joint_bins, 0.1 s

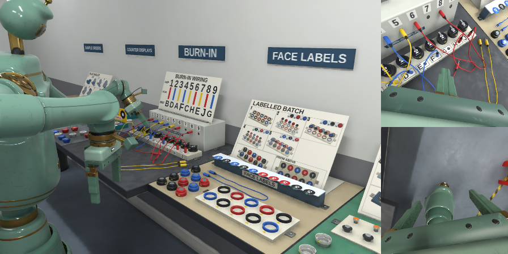R joints 60 98 -59 143 -122 98 -132, 284 -369 157, -1 0 -100, -54 -84 0, 110. L joints 37 48 -23 113 82 -95 36, 542 282 134, 51 -24 -83, -45 -89 -2, 0. Torso joints 305. Base. Camera 227 -1131 528, 34 90 -28, 93 -36 -1

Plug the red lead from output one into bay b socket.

128 128 128 128 128 128 128 255 132 123 123 130 129 125 129 0 128 128 128 128
